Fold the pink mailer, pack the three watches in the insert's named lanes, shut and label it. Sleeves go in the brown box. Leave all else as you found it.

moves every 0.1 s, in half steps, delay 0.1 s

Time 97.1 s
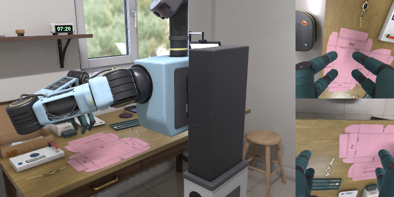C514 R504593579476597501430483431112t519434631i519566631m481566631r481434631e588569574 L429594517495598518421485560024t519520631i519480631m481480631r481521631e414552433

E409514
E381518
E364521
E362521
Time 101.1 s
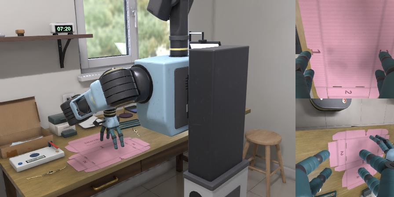C514 R504593579468591473431458441050t519467631i519533631m481533631r481467631e590571572 L453627555500600500435500576112t519566631i519434631m481434631r481566631e436564481

L500538497
L500556497
L500558497
L500542497
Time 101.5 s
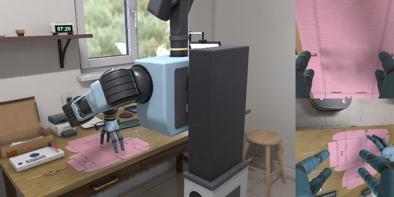C514 R504593579468591473431458441050t519467631i519533631m481533631r481467631e590571572 L453633555500600500435500576112t519566631i519434631m481434631r481566631e437566481

L500522497
hold
hold
hold
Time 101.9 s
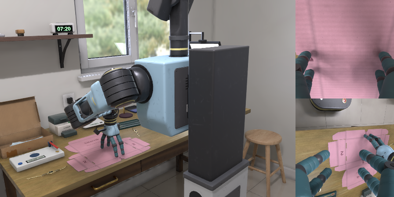C514 R504593579468591473431458441050t519467631i519533631m481533631r481467631e590571572 L453637555500600500435500576112t519566631i519434631m481434631r481566631e438568481

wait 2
L501500499
L500502497
L500504497
L500504497
L500504497
L507504490
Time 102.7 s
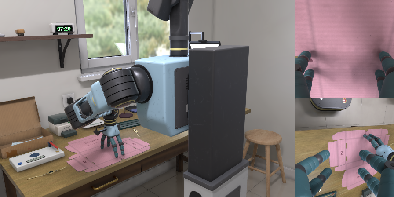C514 R504593579468591473431458441050t519467631i519533631m481533631r481467631e590571572 L453638555500600500435500576112t519566631i519434631m481434631r481566631e439568481

L518504478500498500500
L530504465
L541502453
L547504446500498500500
